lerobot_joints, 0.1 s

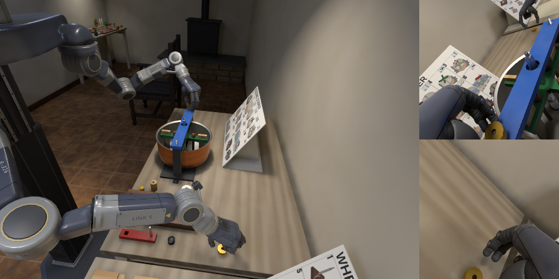R joints 29 65 -89 53 56 -40 23, 676 -175 50, 0 0 -100, 98 19 0, 51, tips 15 14 124, 24 79 126, 6 80 125, -10 40 66, -21 39 59. L joints 80 51 -48 81 81 -92 -54, 450 431 206, 10 -13 -99, -77 62 -16, 23, tips 16 -27 124, 24 -66 126, 6 -63 125, -10 -43 56, -22 -42 51. Torso joints 630. Base. Camera 634 -543 696, -6 82 -57, 99 12 7
{"right_j1.pos": 28.8, "right_j2.pos": 65.3, "right_j3.pos": -89.1, "right_j4.pos": 52.6, "right_j5.pos": 55.6, "right_j6.pos": -40.4, "right_j7.pos": 22.7, "right_grip.pos": 53, "right_thumb_x.pos": 15.2, "right_thumb_y.pos": 13.8, "right_thumb_z.pos": 124.4, "right_index_x.pos": 23.6, "right_index_y.pos": 79.2, "right_index_z.pos": 125.7, "right_middle_x.pos": 5.8, "right_middle_y.pos": 80.1, "right_middle_z.pos": 125.0, "right_ring_x.pos": -9.7, "right_ring_y.pos": 39.8, "right_ring_z.pos": 66.1, "right_little_x.pos": -21.2, "right_little_y.pos": 38.9, "right_little_z.pos": 59.5, "left_j1.pos": 80.1, "left_j2.pos": 51.2, "left_j3.pos": -47.8, "left_j4.pos": 81.5, "left_j5.pos": 81.5, "left_j6.pos": -92.4, "left_j7.pos": -53.5, "left_grip.pos": 24, "left_thumb_x.pos": 16.1, "left_thumb_y.pos": -26.5, "left_thumb_z.pos": 124.3, "left_index_x.pos": 24.3, "left_index_y.pos": -65.9, "left_index_z.pos": 126.1, "left_middle_x.pos": 5.9, "left_middle_y.pos": -62.8, "left_middle_z.pos": 125.3, "left_ring_x.pos": -9.9, "left_ring_y.pos": -43.0, "left_ring_z.pos": 56.1, "left_little_x.pos": -22.0, "left_little_y.pos": -42.1, "left_little_z.pos": 50.7, "t1.pos": 630.0, "forward.pos": 0.0, "left.pos": 0.0, "turn_left.pos": 0.0}

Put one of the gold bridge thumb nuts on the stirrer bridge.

{"right_j1.pos": 27.5, "right_j2.pos": 63.6, "right_j3.pos": -90.2, "right_j4.pos": 49.5, "right_j5.pos": 55.7, "right_j6.pos": -37.3, "right_j7.pos": 22.4, "right_grip.pos": 43, "right_thumb_x.pos": 15.2, "right_thumb_y.pos": 18.3, "right_thumb_z.pos": 124.4, "right_index_x.pos": 23.6, "right_index_y.pos": 75.0, "right_index_z.pos": 125.7, "right_middle_x.pos": 5.8, "right_middle_y.pos": 75.1, "right_middle_z.pos": 125.0, "right_ring_x.pos": -9.8, "right_ring_y.pos": 39.7, "right_ring_z.pos": 66.0, "right_little_x.pos": -21.0, "right_little_y.pos": 39.0, "right_little_z.pos": 59.1, "left_j1.pos": 80.2, "left_j2.pos": 51.2, "left_j3.pos": -47.8, "left_j4.pos": 81.5, "left_j5.pos": 81.5, "left_j6.pos": -92.5, "left_j7.pos": -53.6, "left_grip.pos": 23, "left_thumb_x.pos": 16.1, "left_thumb_y.pos": -25.5, "left_thumb_z.pos": 124.3, "left_index_x.pos": 24.3, "left_index_y.pos": -66.9, "left_index_z.pos": 126.1, "left_middle_x.pos": 5.9, "left_middle_y.pos": -63.8, "left_middle_z.pos": 125.3, "left_ring_x.pos": -10.1, "left_ring_y.pos": -42.4, "left_ring_z.pos": 55.9, "left_little_x.pos": -21.5, "left_little_y.pos": -41.7, "left_little_z.pos": 51.0, "t1.pos": 631.5, "forward.pos": -0.1, "left.pos": 0.0, "turn_left.pos": 0.0}
